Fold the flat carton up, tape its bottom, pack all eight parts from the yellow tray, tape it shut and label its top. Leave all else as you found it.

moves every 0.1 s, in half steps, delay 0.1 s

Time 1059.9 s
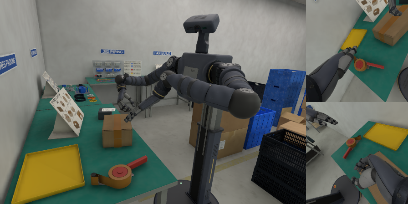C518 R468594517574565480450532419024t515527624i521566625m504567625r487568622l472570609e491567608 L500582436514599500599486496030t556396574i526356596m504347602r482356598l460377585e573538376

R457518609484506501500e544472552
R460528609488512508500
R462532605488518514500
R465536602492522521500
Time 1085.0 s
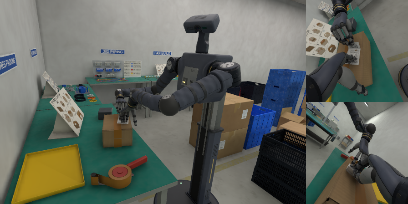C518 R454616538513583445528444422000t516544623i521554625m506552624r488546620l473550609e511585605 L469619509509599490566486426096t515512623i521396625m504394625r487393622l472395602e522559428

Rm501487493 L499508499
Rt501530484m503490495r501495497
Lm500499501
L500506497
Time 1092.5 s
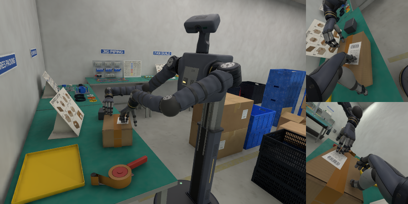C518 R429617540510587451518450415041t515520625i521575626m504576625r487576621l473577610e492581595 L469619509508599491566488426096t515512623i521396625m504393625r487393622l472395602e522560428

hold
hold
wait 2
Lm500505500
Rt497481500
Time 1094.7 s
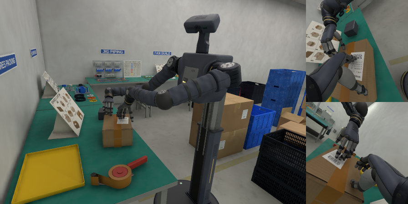C518 R429618540510587451518450415040t515520623i521575626m504576625r487576621l473577610e492581595 L462618524510599490567486427096t515512623i521396625m504393625r487393622l472395602e517558444

L492508524
Rt497486502 L494502505
L497490497
L509482478
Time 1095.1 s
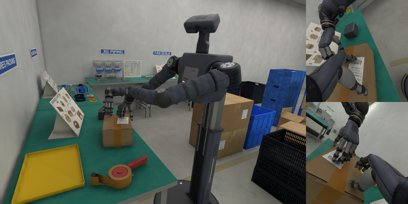C518 R429618540510587451518450415040t515520623i521575626m504576625r487576621l473577610e492581595 L460618528509599490567486427096t515512623i521396625m504393625r487393622l472395602e516558450

L534486440e511494418
Rt497485501 L552496412e522498392
Rt497483501 L555504407
L542512425
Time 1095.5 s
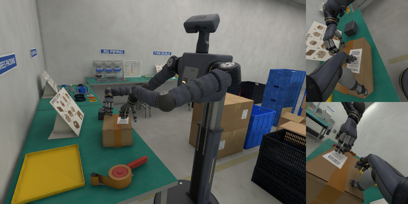C518 R429618540510587451518450415039t515521624i521575626m504576625r487576621l473577610e492581595 L469616515509599490567487427096t515512623i521396625m504393626r487393622l472395602e519557435

Rt497484501 L522518460
L504518496
Rt497485501 L491510528
L486502546
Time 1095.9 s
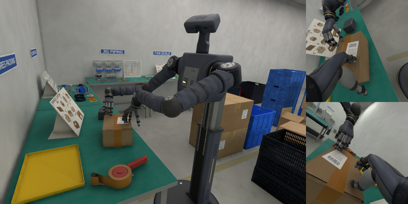C518 R429618540510587451518450415040t515520624i521575626m504576625r487576621l473577610e492581595 L474618508509599490567486427096t515512623i521396625m504393626r487393622l472395602e524559424

Rt497483500 L486500555
Rt497483500 L486502555e490516553
L484502553e496522554
Rt497483500 L484500553
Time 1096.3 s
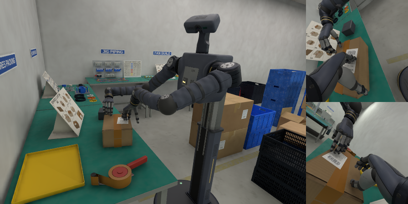C518 R429618540510587451518450415040t515520624i521575626m504576625r487576621l473577610e492581595 L471618520510599490567486427096t515512623i521396625m504393626r487393622l472395602e520561435

Rt497482500 L486500552
L487504542
L491508525
L494502508
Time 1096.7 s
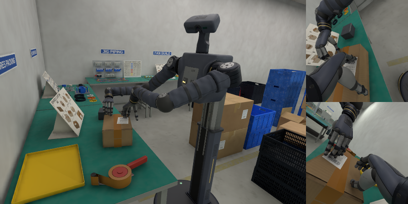C518 R429618540510587451518450415040t515520624i521575626m504576625r487576621l473577610e492581595 L469619530510599489567486427096t515512623i521396625m504393625r487393622l472395602e519562446

L497490497
R499508501 L506472483
R497490503 L524454461
R504468507t497483501 L544448442
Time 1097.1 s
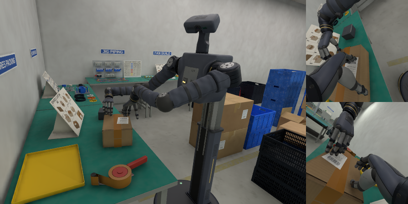C518 R429617540510587451518450415044t515517624i521575626m504576625r487576621l473577610e492581595 L470614528509599490567486427096t515512623i521396625m504393626r487393622l472395602e518561445

R519452512 L566456433
R536438518499498501500t501508501e530484549 L581462432e527488412
R556430527t502514500 L585466430e531486413
R566428532t502513500 L584468432e536488419
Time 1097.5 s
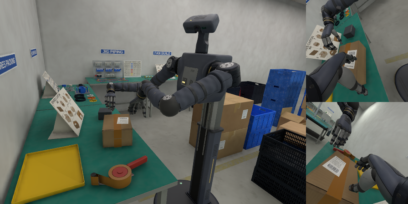C518 R433608543510587451519450415056t513505625i521575626m504576625r487576621l473577610e496579602 L483605515509599490567487427096t515512623i521396625m504393626r487393622l472395602e522559426

R567430533t501507499 L583470433e542490422
R553444527 L567476445
R528472512 L533488471
hold
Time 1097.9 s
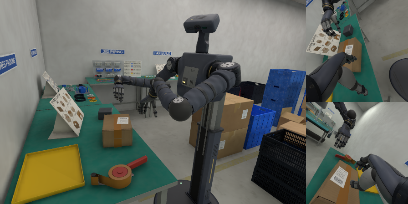C518 R447592550510587451519450415042t515518624i521575626m504576625r487576621l473577610e507573615 L501598500508599490567487427096t515512623i521396625m504393626r487393622l472395602e531557410

hold
hold
hold
hold
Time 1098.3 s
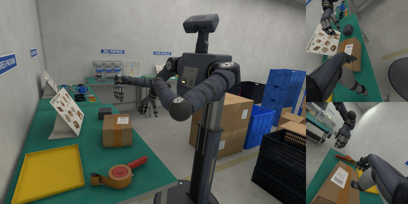C518 R447592550511587451519450416042t515518624i521575626m504576625r487576621l473577610e508573616 L500599500509599490567486427096t515512623i521396625m504393626r487393622l472395602e531557409

R506498500 L504500499
L503500500
hold
R500500500
